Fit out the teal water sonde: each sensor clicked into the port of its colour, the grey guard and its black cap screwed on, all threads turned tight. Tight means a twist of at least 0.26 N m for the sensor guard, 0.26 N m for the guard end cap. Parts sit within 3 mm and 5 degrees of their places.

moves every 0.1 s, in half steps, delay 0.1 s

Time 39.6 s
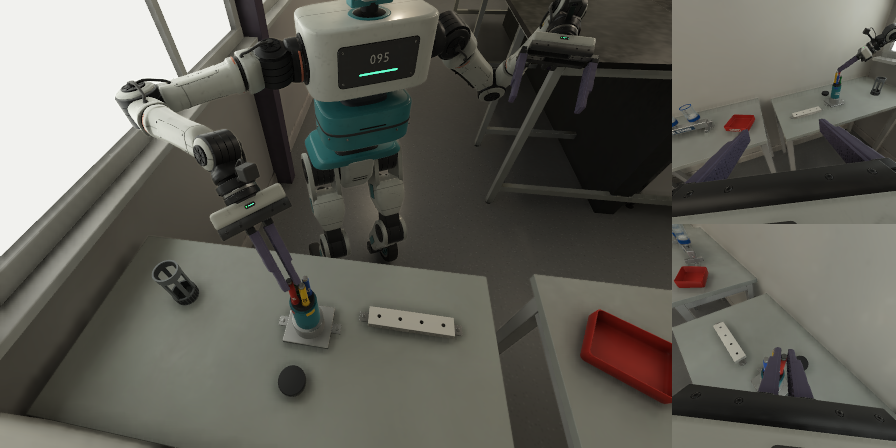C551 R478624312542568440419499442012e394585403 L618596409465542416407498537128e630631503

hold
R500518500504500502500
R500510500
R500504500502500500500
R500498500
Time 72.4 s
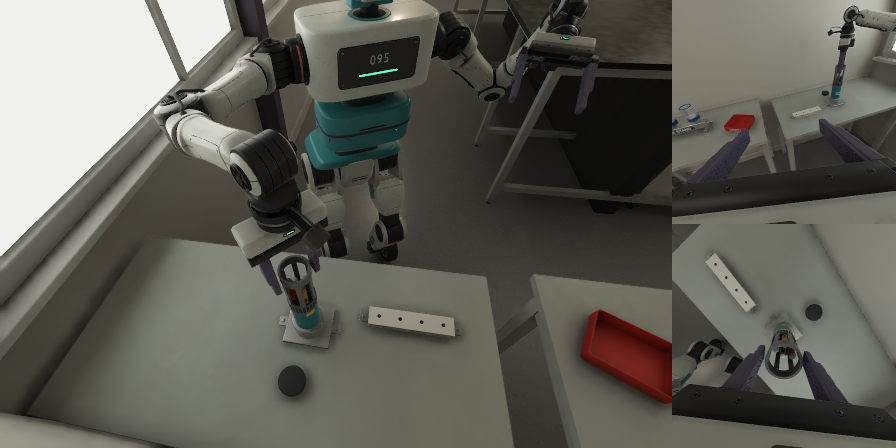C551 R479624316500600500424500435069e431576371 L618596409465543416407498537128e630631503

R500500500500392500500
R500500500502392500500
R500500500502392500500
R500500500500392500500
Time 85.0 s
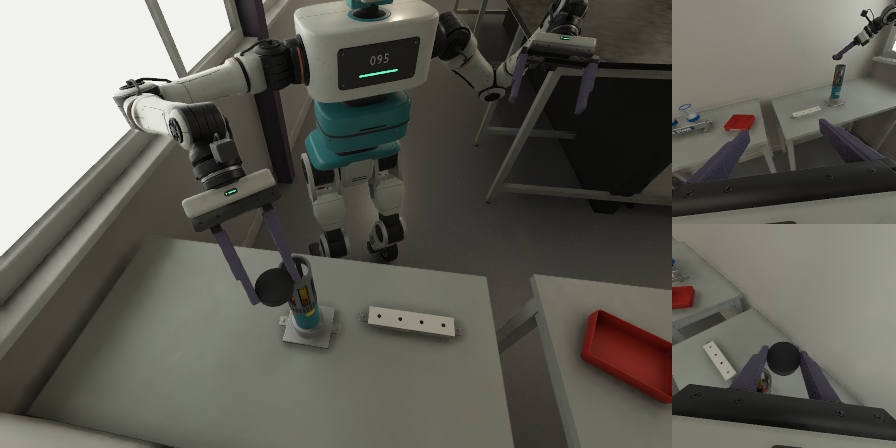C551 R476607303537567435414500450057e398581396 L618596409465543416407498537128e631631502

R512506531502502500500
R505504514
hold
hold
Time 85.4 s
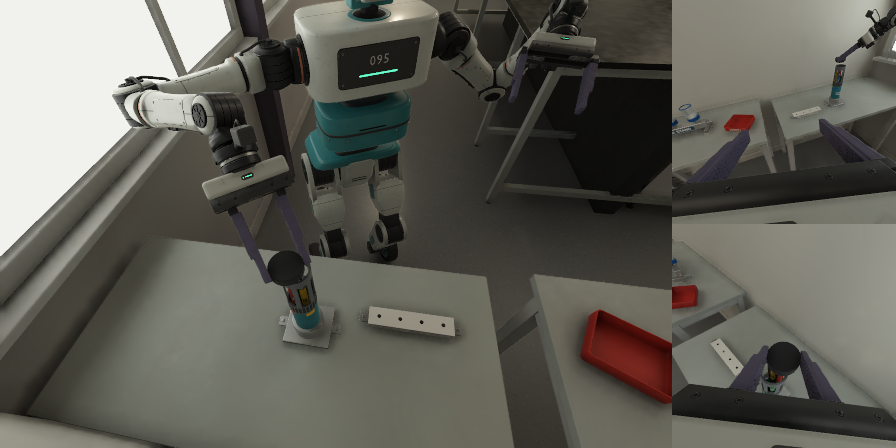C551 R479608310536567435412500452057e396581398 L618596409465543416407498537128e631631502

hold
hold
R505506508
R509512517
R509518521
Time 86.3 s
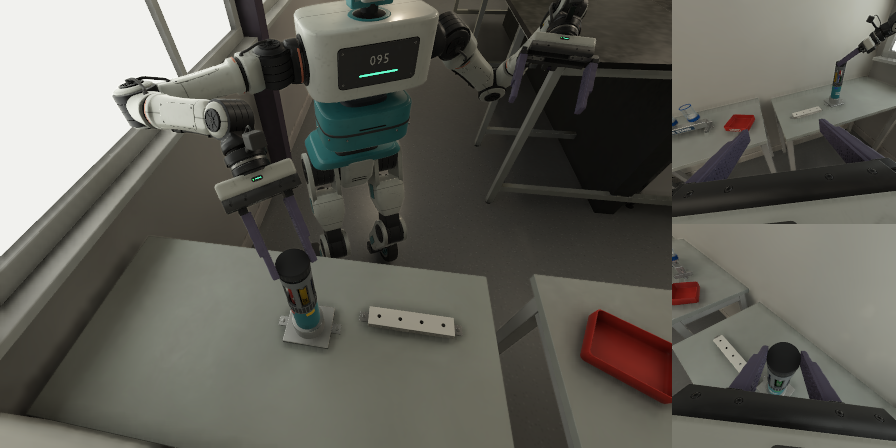C551 R481613314536567435412501452058e395582399 L618596409465543416407498537128e631631503

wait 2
R500508500502500502513
R500506500
R500506500504498504500
R502504500505494508500e509490491
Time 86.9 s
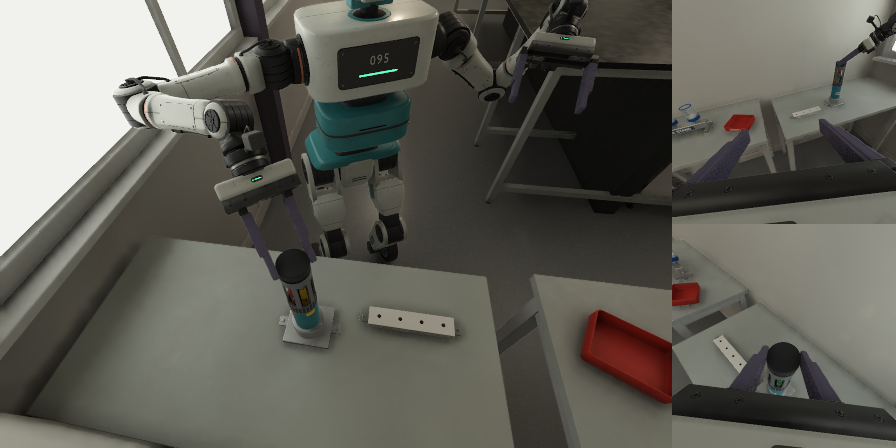C551 R481613314536567435412501452065e395582400 L618596409465543416407498537128e631631503

R502500500511490513500
R500502500515486517500
R500504502519484519500
R500502502523482522500
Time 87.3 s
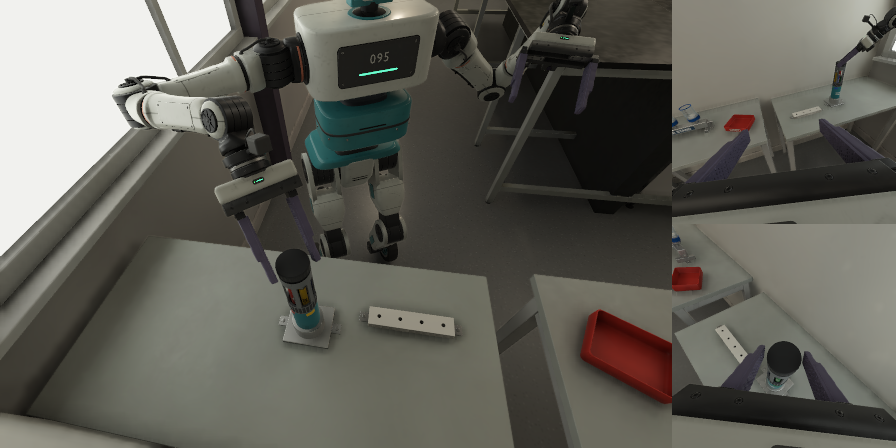C551 R481614314534575443416497446070e398580396 L618596409465543416407498537128e630631503

R500502502523480522500
R502502502523480522500
R500502502523482522500
R500500502521482521500
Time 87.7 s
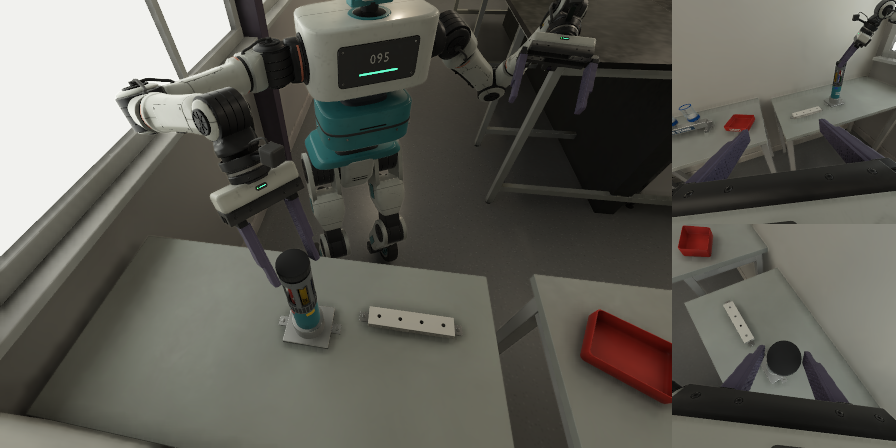C551 R481615315528588461426495433070e406578386 L618596409465543416407498537128e630631503

R498500502521482523500
R498500502521482523500
R498500502523482522500
R496498502521482521500e560472470
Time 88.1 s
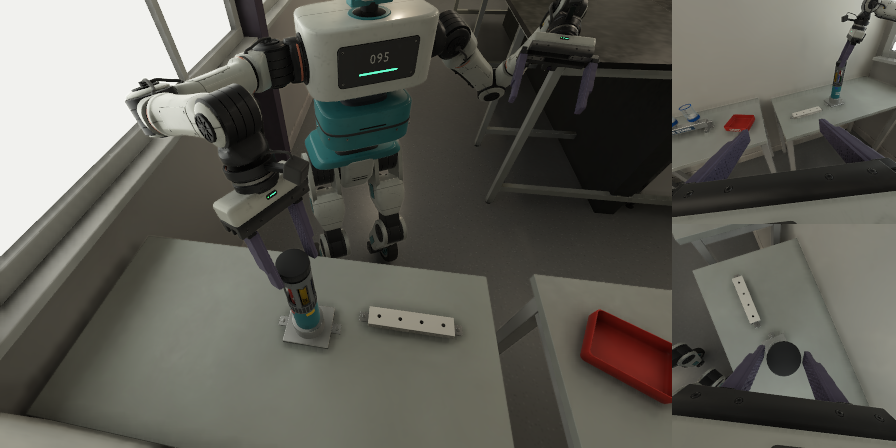C551 R481615315517596480437495423070e418574378 L618596409465543416407498537128e630631503

R498498502519482521500
R498498502517484519500
R498498500513488513500
R498500500507494508500
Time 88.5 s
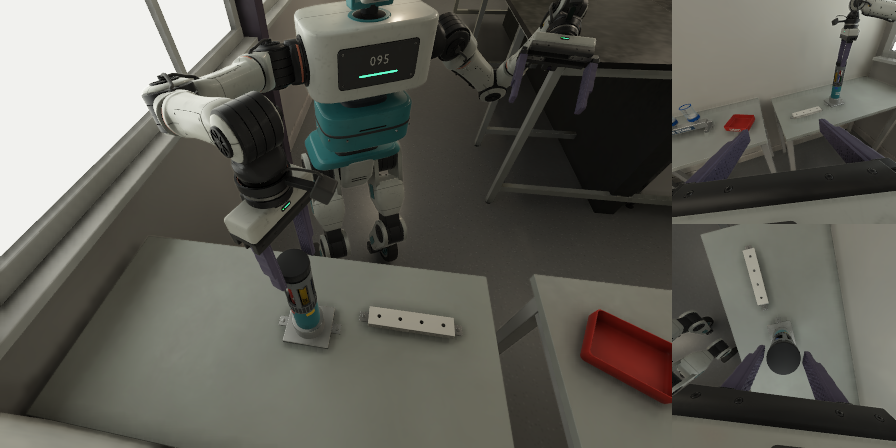C551 R480614316504600496448499414070e430569372 L618596409465543416407498537128e631631502

hold
hold
R500500500500500500500
hold
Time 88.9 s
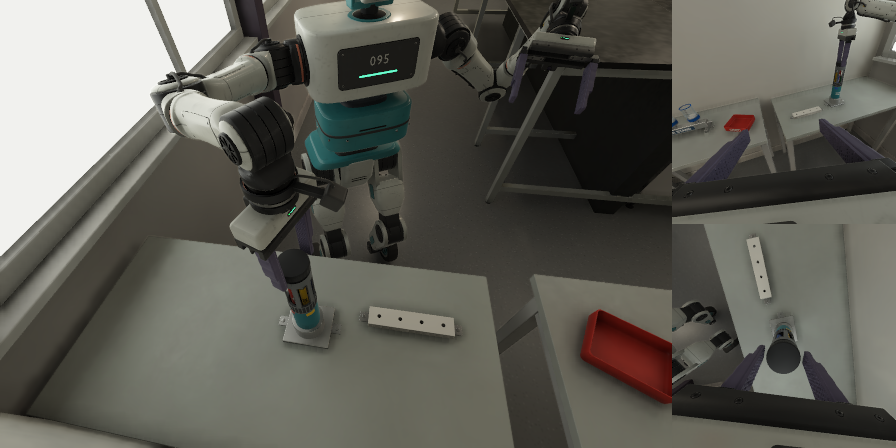C551 R480614316500600500451500413070e434568371 L618596409465543416407498537128e631631502

R500500500
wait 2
R498500500
R498500502500496500500
R498500502500476500500
R500500502500452500500
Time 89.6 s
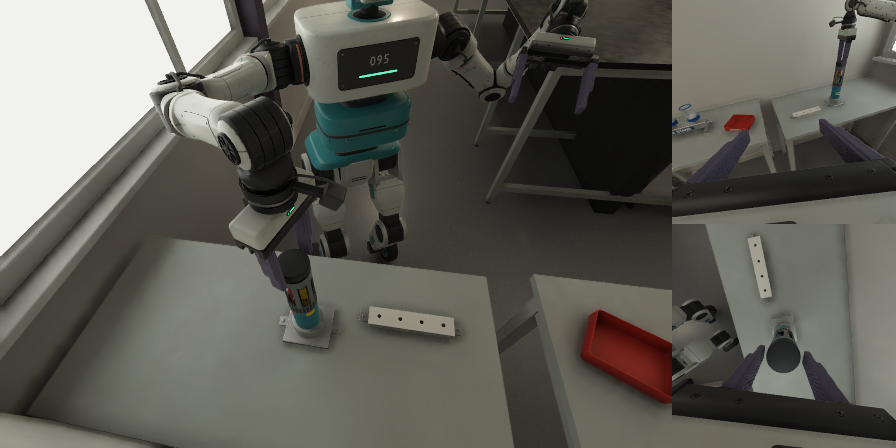C551 R480614316500600500454500411070e433568371 L618596409465543416407498537128e631632502

R500502500500426500500
R500500500500404500500
R500500500500392500500
R500500500500390500500
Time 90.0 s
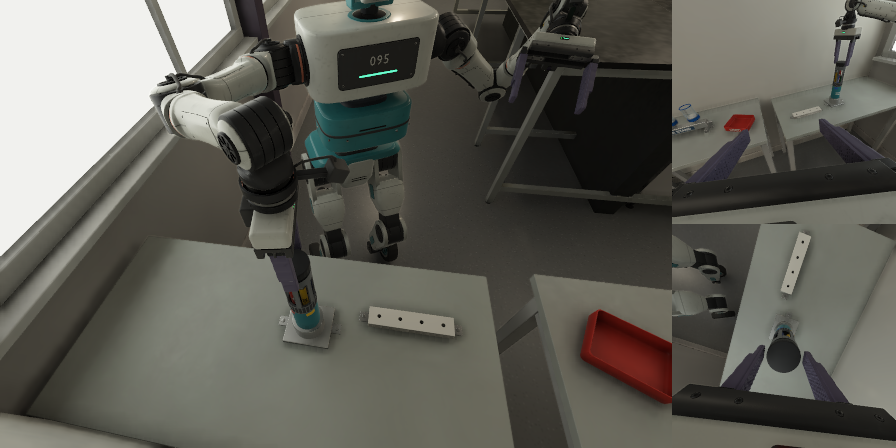C551 R480614316500600500513500401070e433569371 L618596409465543416407498537128e631632502

R500500500500390500500
R500500500500390500500
R500500500500390500500
R500500500500394500500
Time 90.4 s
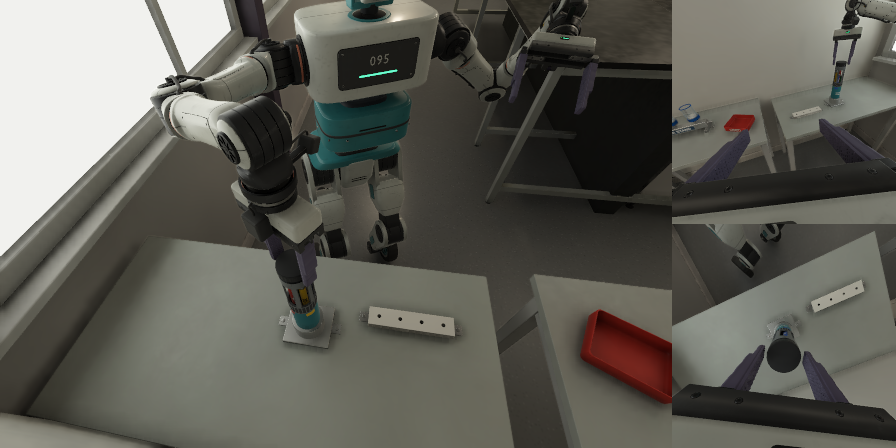C551 R480614316500600500582500442070e433569371 L618596409465543416407498537128e631632502

R500500500500414500500
R500500500500442500483
R500500500500490502500
R500500500500536502500
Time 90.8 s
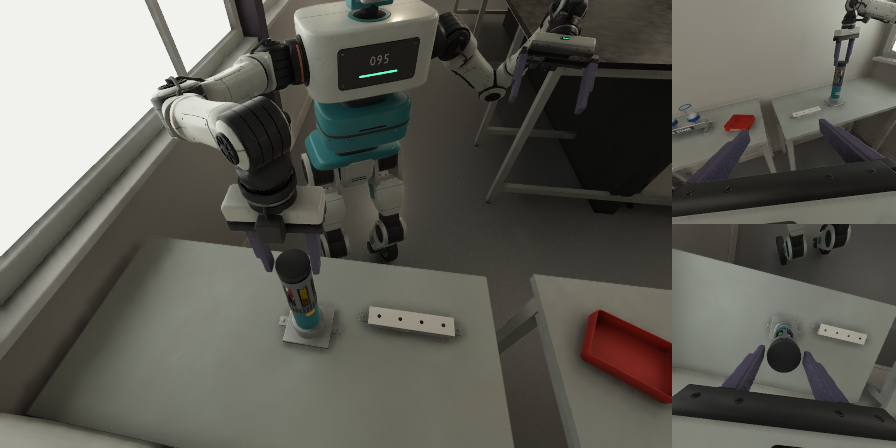C551 R480614316500600500600500493070e433570371 L618596409465543416407498537128e631632502

R500500500500572500500
R500500500500594498500e498494500
R500500500500604500500
R500500500500606500495
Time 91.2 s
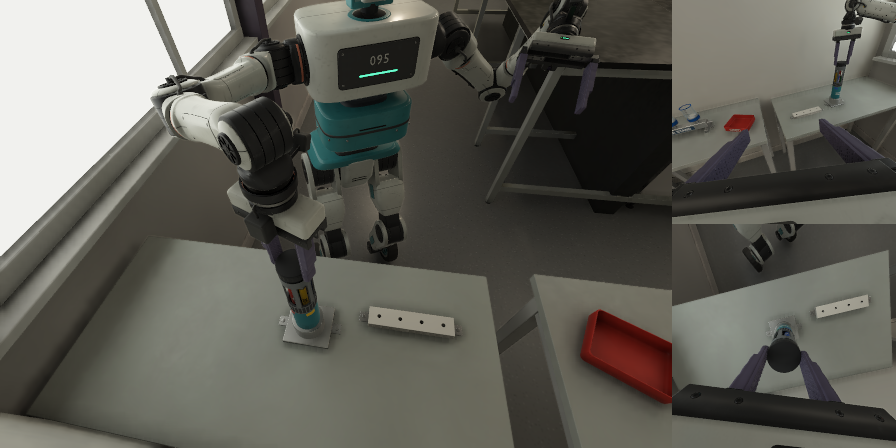C551 R479614316500600500580500440058e433569371 L618596409465543416407498537128e631631502

R500500500500606500500
R500500500500606500500
R500500500500606500500
R500500500500606500500
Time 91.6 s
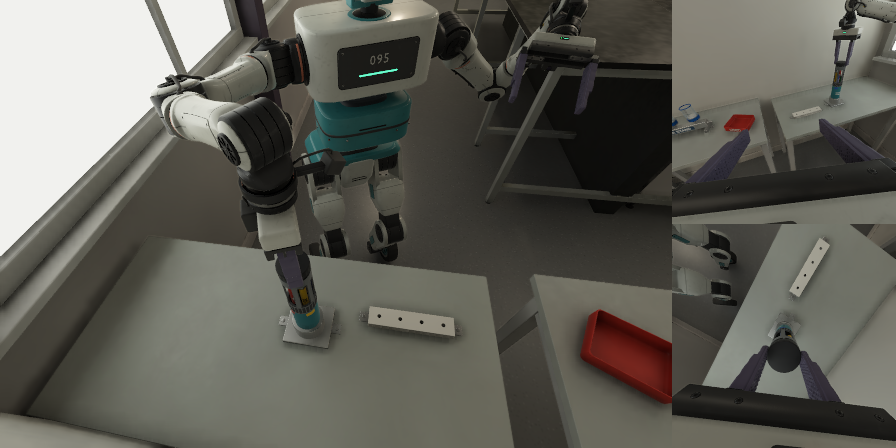C551 R479614316500600500513500401057e433569371 L618596409465543416407498537128e630631503

R500500500500606500500
R500500500500606500500e498494502
R500500498500608500500
R500500498500608500500
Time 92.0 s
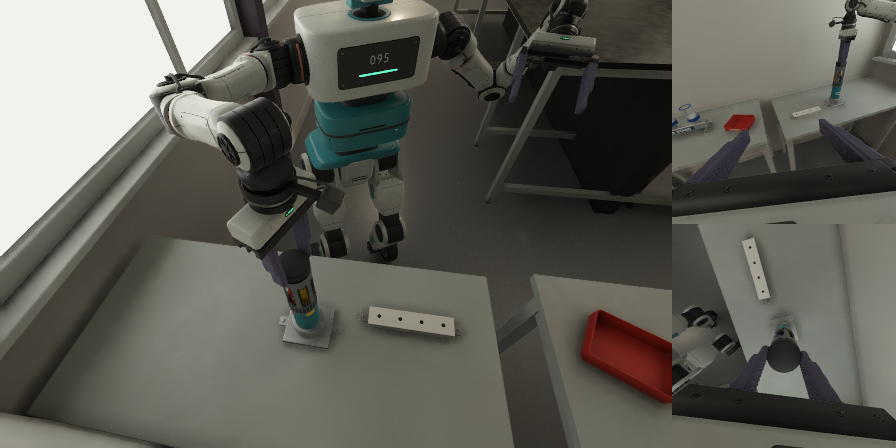C551 R479614316500600500438500422057e433569371 L618596409465543416407498537128e630631503

R500500498500606500500
R500500498500606500500
R500500498500606500500
R500500498500606500500
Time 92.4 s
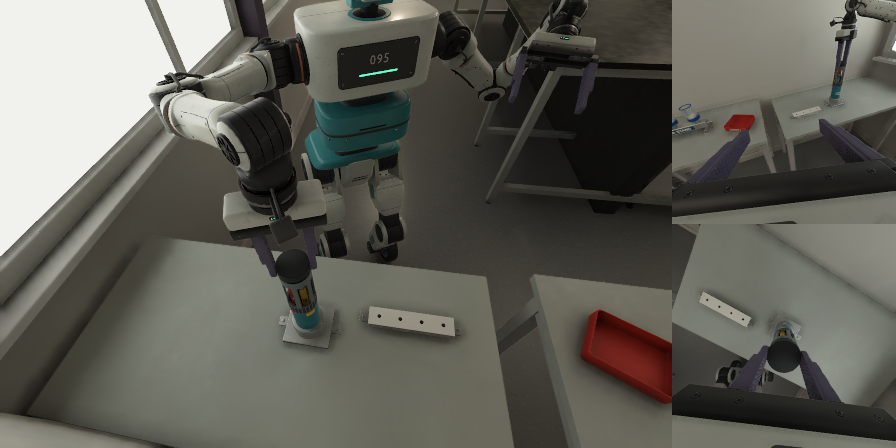C551 R480614316500600500400500490057e433569371 L618596409465543416407498537128e630631503

R500500498500606502500
R500500498500606502500
R500500498500606500500e500492502
R500500498500606502500
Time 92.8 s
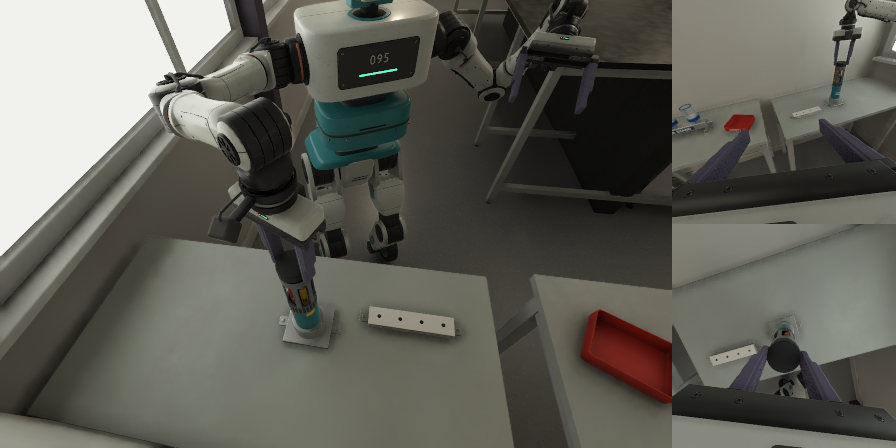C551 R480615316500600500423500564057e433569371 L618596409465543416407498537128e630631503

R500500498500606502500
R498500498500606500500
R498500500500608500500
R500500500500604500511
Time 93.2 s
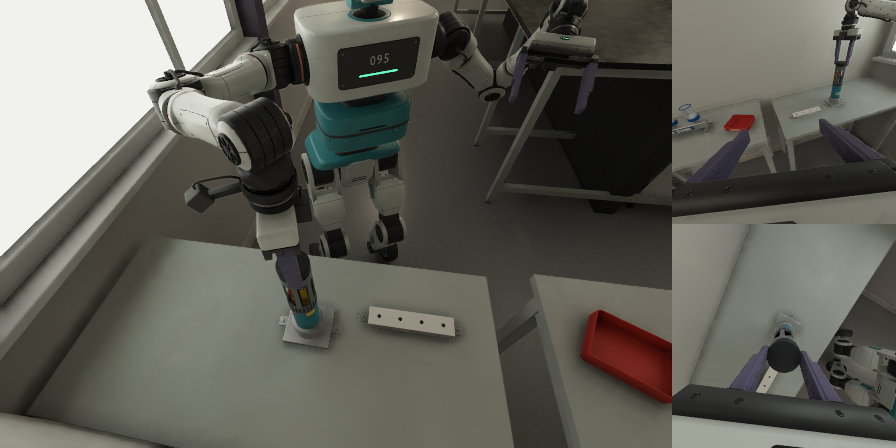C551 R480615316500600500493500600057e433567371 L618596409465543416407498537128e631631502

R500500500502584500500
R500500500502560500500
R500500500500532500500
hold
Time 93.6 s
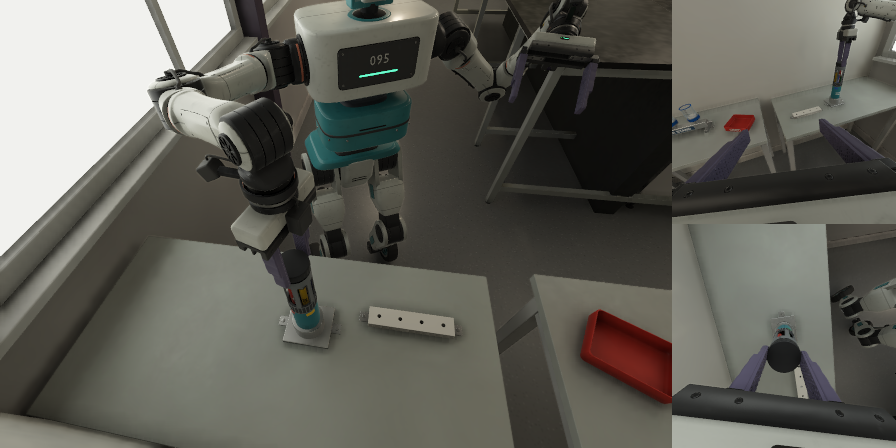C551 R480615316500600500547500588065e433567371 L618596409465543416407498537128e631631502

hold
R500500500502500500500
hold
hold
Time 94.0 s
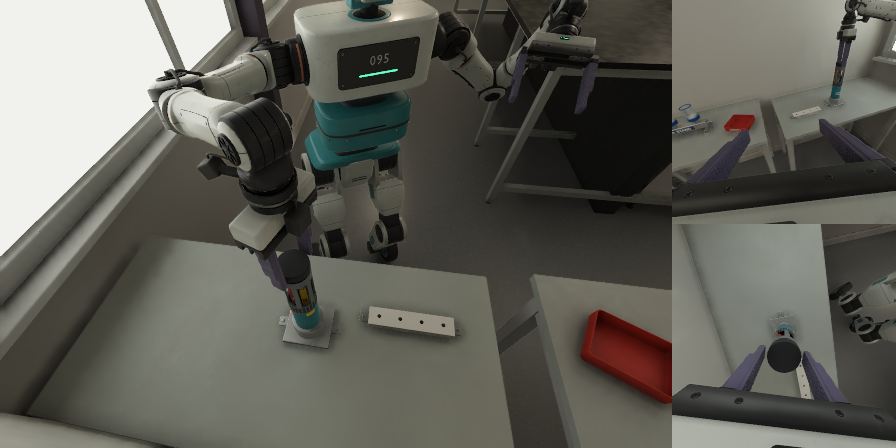C551 R480615316500600500549500587068e433567371 L618596409465543416407498537128e631631502

R500500500500478500500
R500500500500450500500
R500500500500424500500
R500500500500404500500
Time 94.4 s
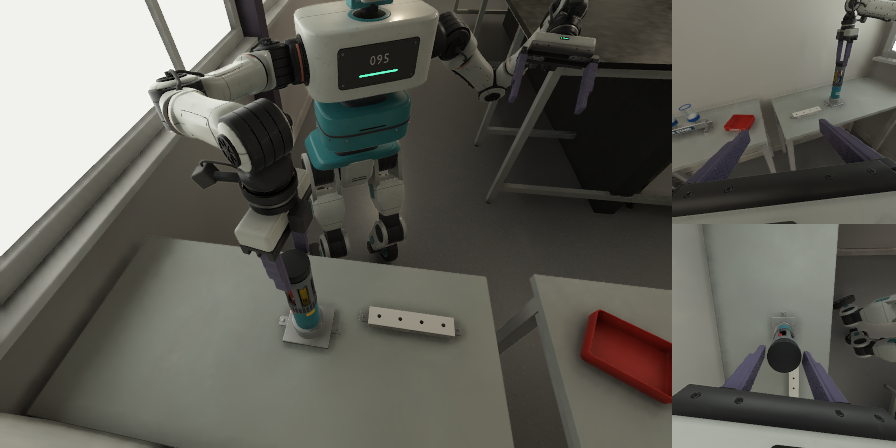C551 R480615316500600500525500597068e433567371 L618596409465543416407498537128e631631502

R500500500500394500500
R500500500500392500500
R500500500500392500500
R500500500500392500500e498498502
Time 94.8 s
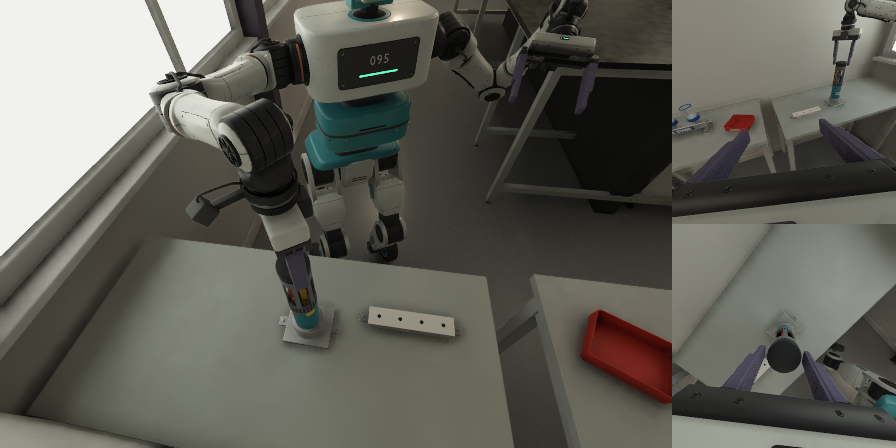C551 R480615316500600500449499586068e433568371 L618596409465543416407498537128e631631502

R500500500500392500500
R500500500500392498500
R500500500500392498500
R498500500500392500500
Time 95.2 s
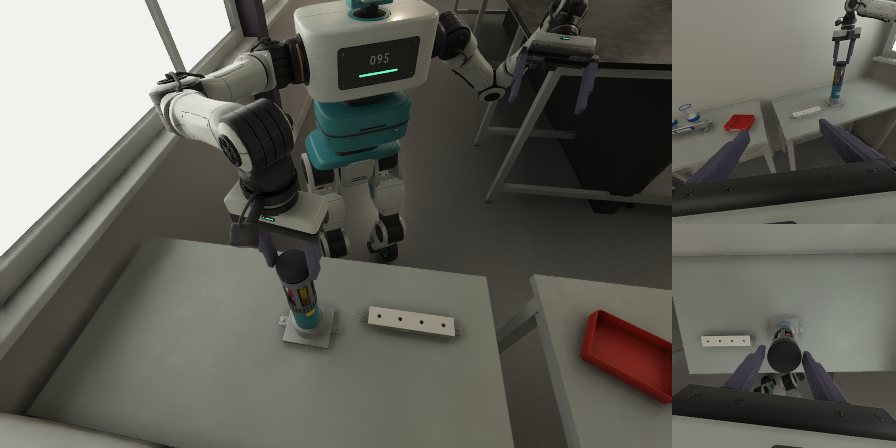C551 R480615316500600501403500522068e433568371 L618596409465543416407498537128e631631503

R498500500500392500500
R500500500500392500500
R502500500500392500500
R502500500500392498500
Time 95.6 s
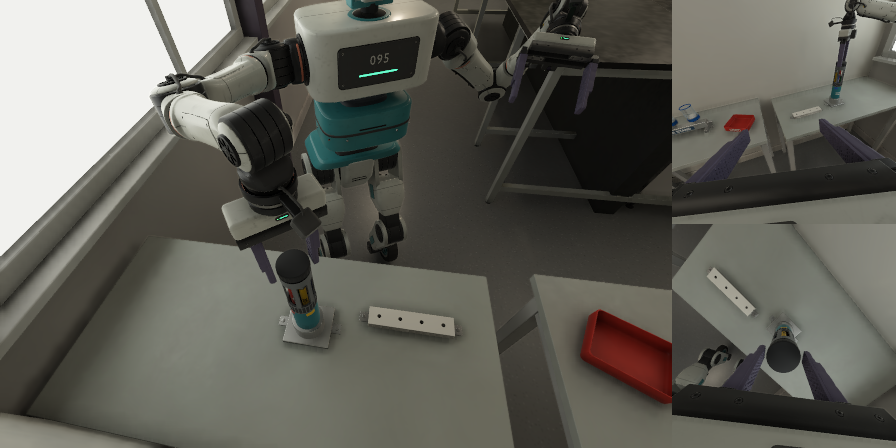C551 R479615316500600500417500445068e433569371 L618596409465543416407498537128e631631503

R500500500500392498500
R498500500500392500500
R500500500500392500500
R500500500500392500500e500492502
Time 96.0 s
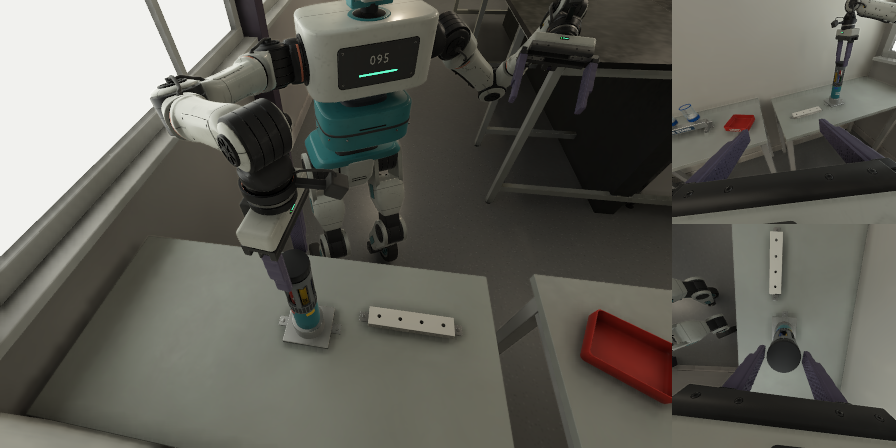C551 R480615316500600500483500401068e433569371 L618596409465543416407498537128e631631503

R500500500500392500500
R500498500500392500500
R500500500500392500500
R500502500500392500500
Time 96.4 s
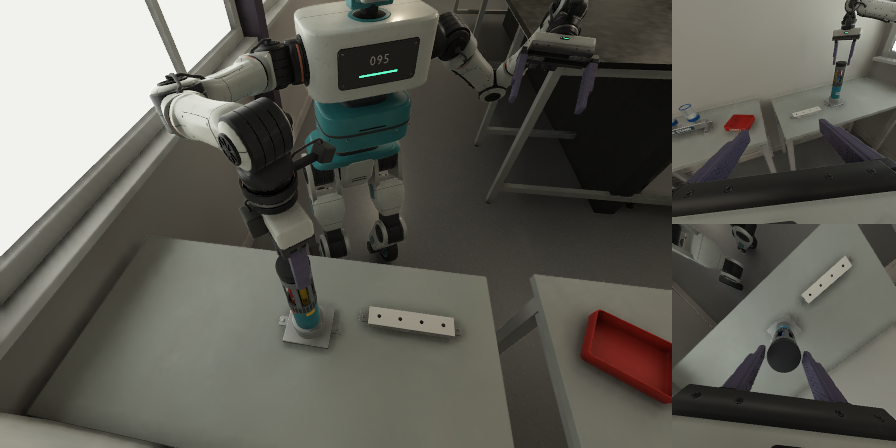C551 R480614316500600500560500420068e433569371 L618596409465543416407498537128e631631502

R500500500500392500500
R500500500500392500500
R500500500500394500500
R500500500500396500500
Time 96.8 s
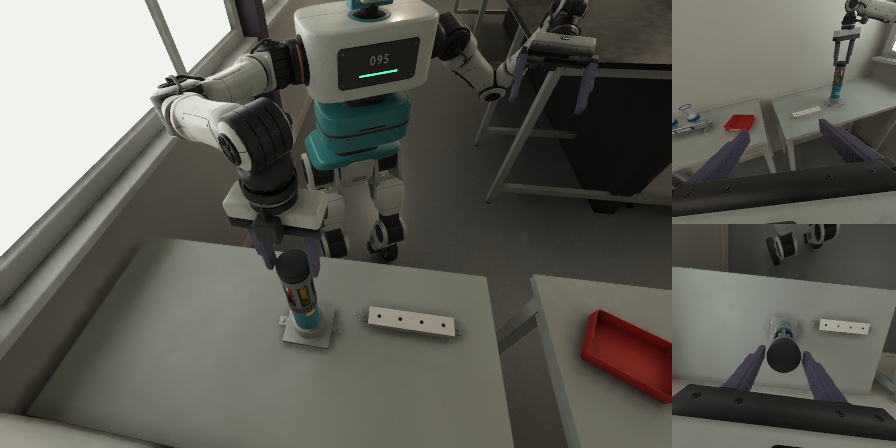C551 R480615316500600500599500489068e433569371 L618596409465543416407498537128e631631502

R500500500500414500500
R500500500500442500485
R500500500500490500500
R500500500500536500500
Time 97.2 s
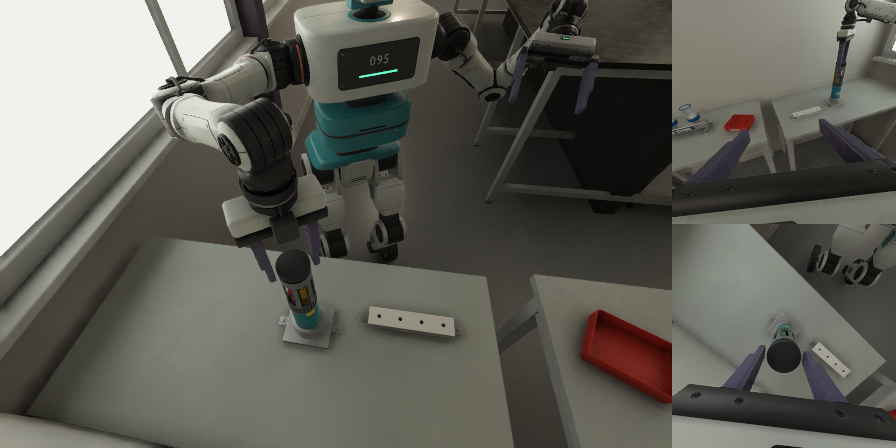C551 R480615316500600500591500541068e433570371 L618596409465543416407498537128e631631502

R500500500500574500500
R500500500500598500500
R500500500500606500500
R500500500500608500495
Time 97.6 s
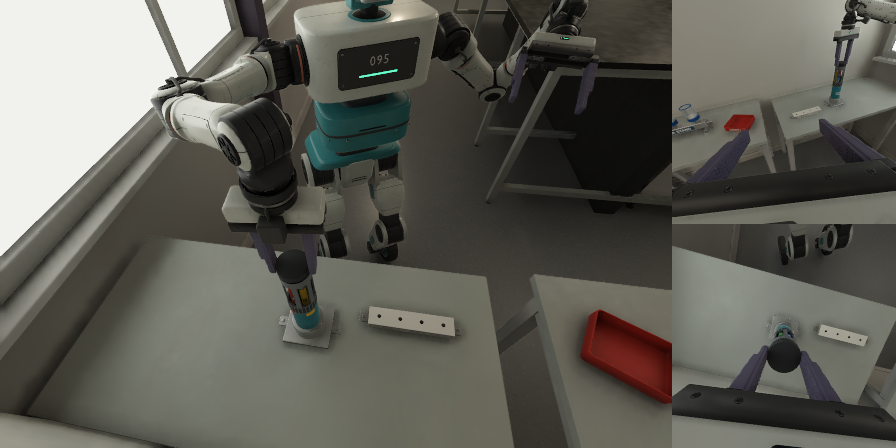C551 R480615316500600500599500484058e433570371 L618596409465543416407498537128e631631502

R500500500500608500500e500492500
R500500500500608500500
R500500500500608500500
R500500500500608500500
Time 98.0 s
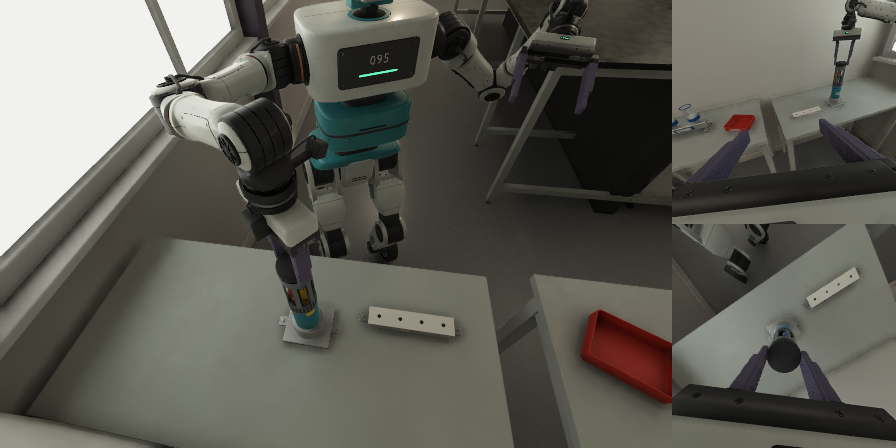C551 R480615316500600500556500417058e433569371 L618596409465543416407498537128e631631503

R500500500500608500500
R500500500500608500500
R500500500500608500500
R500500500500608500500
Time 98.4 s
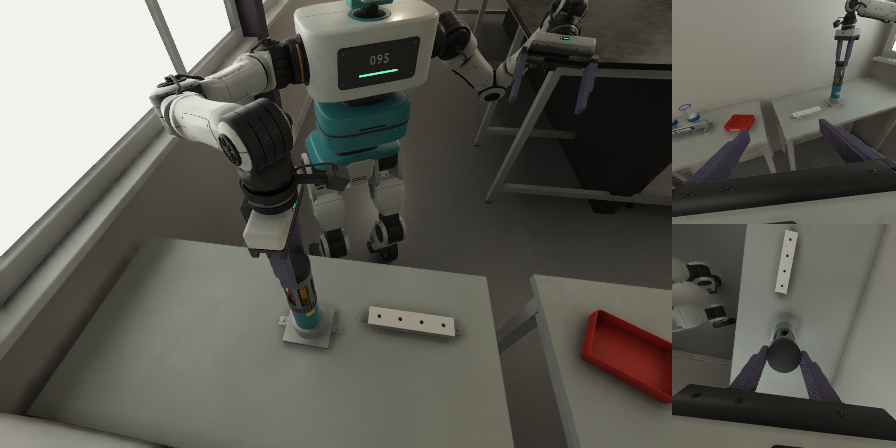C551 R480615316500600500479500402058e433569371 L618596409465543416407498537128e631631503

R500500500500608500500
R500500500500608500500
R500500498500608500500e500492502
R500500498500608500500
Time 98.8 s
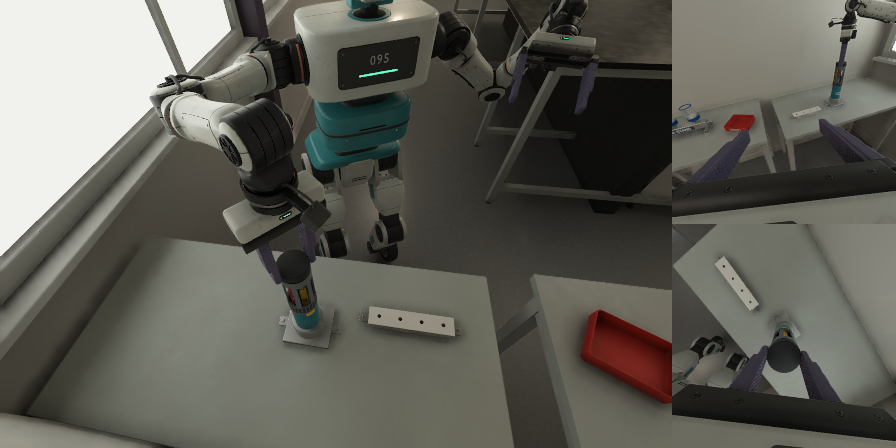C551 R480615316500600500414500448058e433569371 L618596409465543416407498537128e631631503

R500500498500608500500
R500500498500608500500
R500500498500608500500
R500500498498608500500
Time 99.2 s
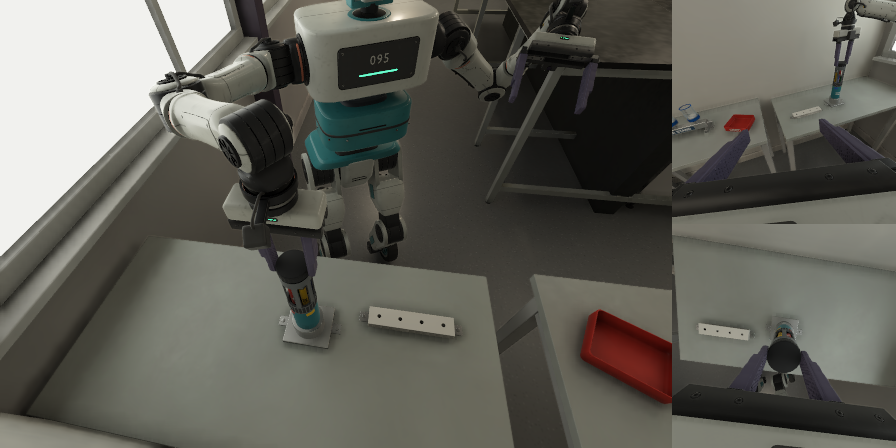C551 R480615316500600501404500527058e433568371 L618596409465543416407498537128e631631503

R500500498498608500500
R500500498500608500500
R500500498500608500500
R500500500500608500500
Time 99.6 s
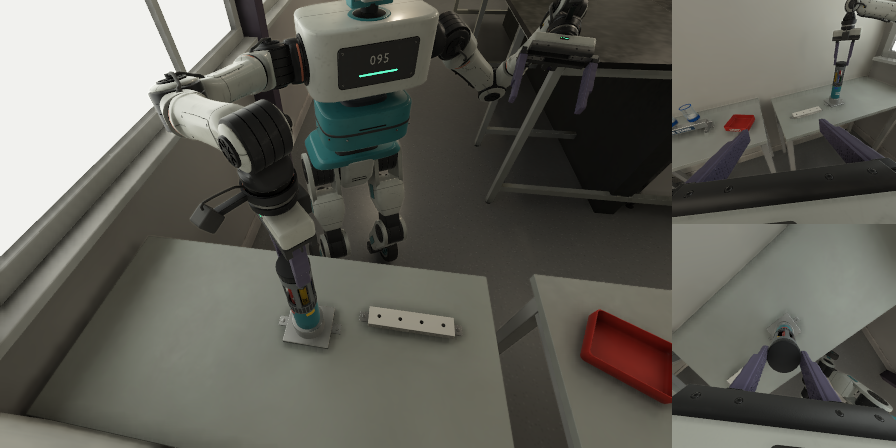C551 R480615316500600500453500588058e433568371 L618596409465543416407498537128e631631503

R500500500500608500500
R500500500500604500511e500488502
R500500500500586500500
R500500500500562500500
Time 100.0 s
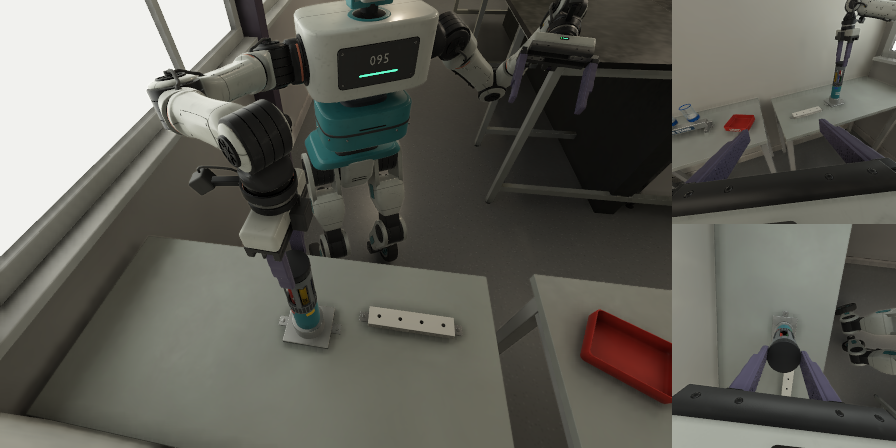C551 R480615316500600500529500596058e433567371 L618596409465543416407498537128e631631503

R500500500500534500500
hold
hold
hold
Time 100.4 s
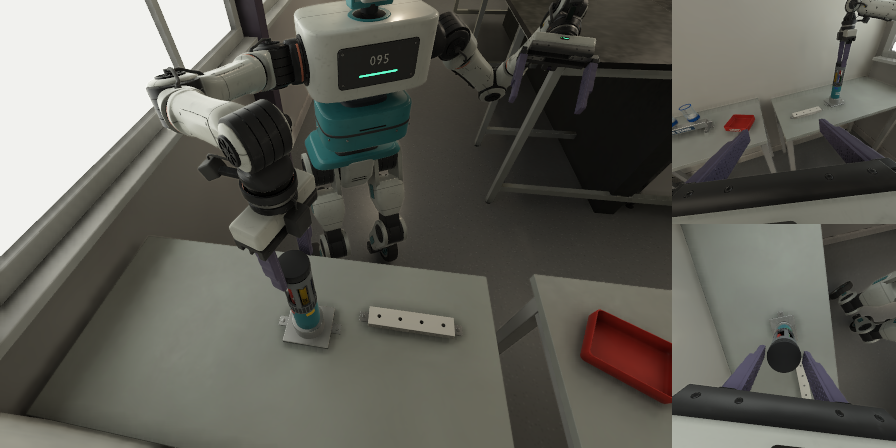C551 R480615316500600500549500587069e432567372 L618596409465543416407498537128e631631502

hold
R500500500500478500500
R500500500500450500500
R500500500500424500500
R500500500500404502500
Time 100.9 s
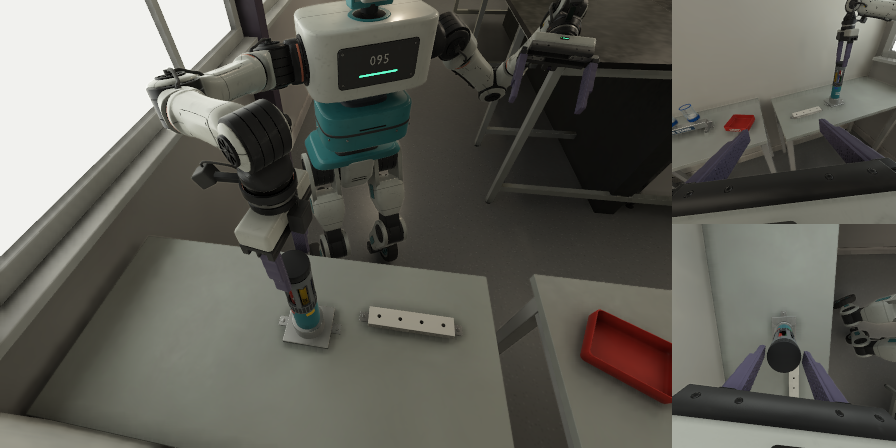C551 R480615316501600500525500597069e432567372 L618596409465543416407498537128e631631502

R500500500500394502500
R500500500500392500500
R500500500500392498500
R500500500500392500500
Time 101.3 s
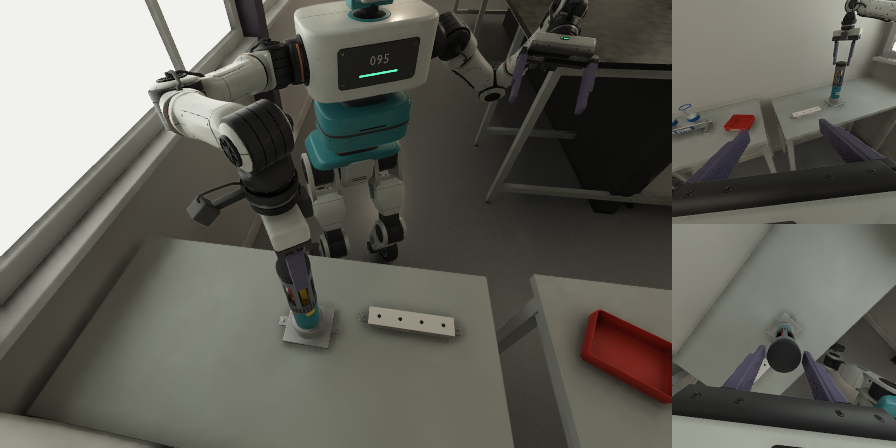C551 R480615316500600500449500586069e433568371 L618596409465543416407498537128e631631502

R500500500500392500500
R500500500500392500500
R498500500500392500500
R500500500500392500500
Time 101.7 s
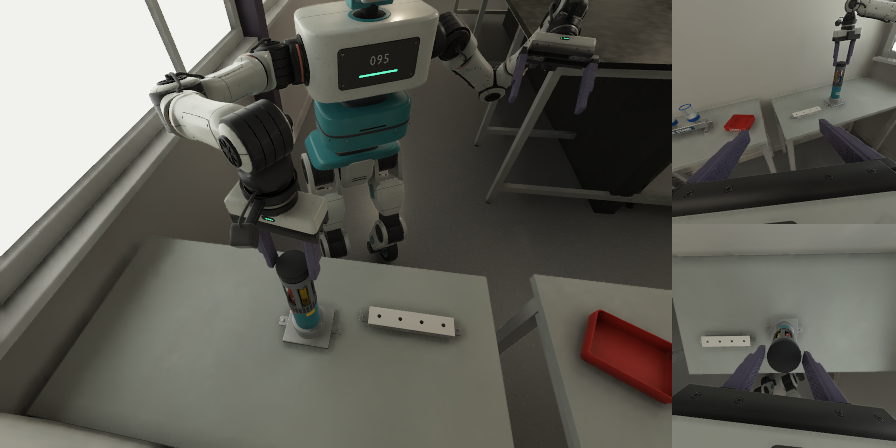C551 R480615316500600500403500522069e433568371 L618596409465543416407498537128e631631502

R500500500500392500500
R500500500500392500500
R500500500500392500500
R500500500500392498500
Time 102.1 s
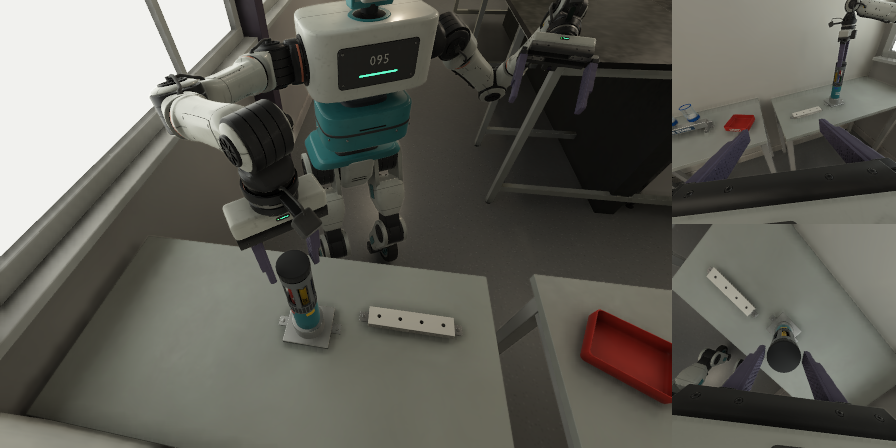C551 R479615316500600500417500445069e433569371 L618596409465543416407498537128e631631502

R500500500500392498500
R500500498500392500500e500492502
R500500498500392500500
R502500500500392500500
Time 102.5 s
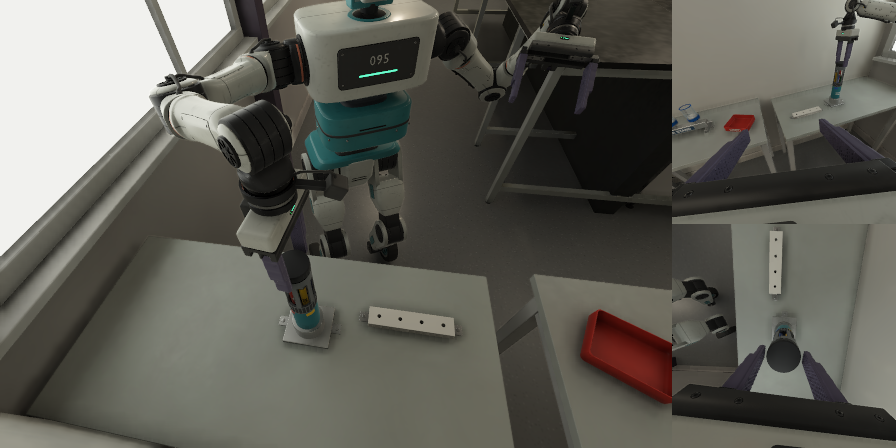C551 R479615316500600500483500401069e433569371 L618596409465543416407498537128e631631502

R500502502500392500500
R500500500500392500500
R500500500500392500500
R500500500500392500500
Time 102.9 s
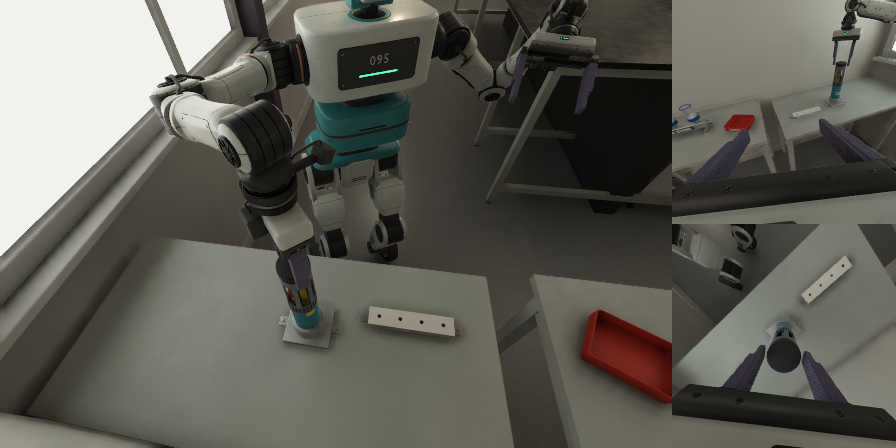C551 R480615316500600500560500420069e433569371 L618596409465543416407498537128e631631502

R500500500500392500500
R500500500500392500500
R500500500500392500500
R500500500500396500500
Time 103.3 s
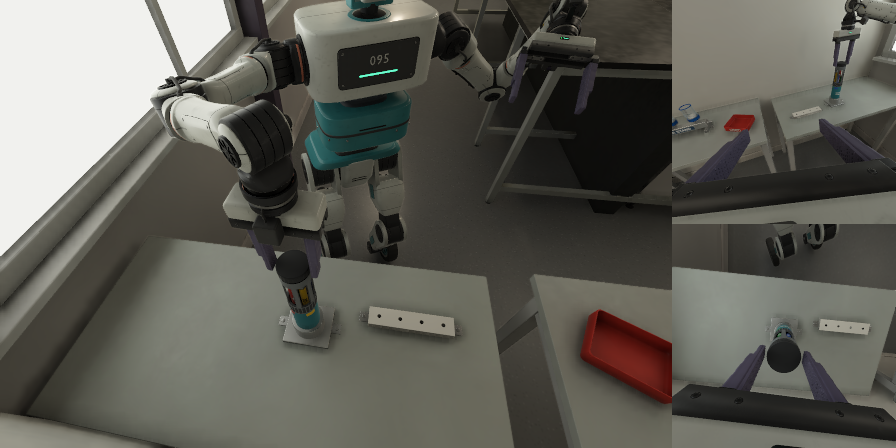C551 R480615316500600500599500489069e433570371 L618596409465543416407498537128e631631502

R500500500500416500500
R500500500500442500485
R500500500500490500500
R500500500500536500500
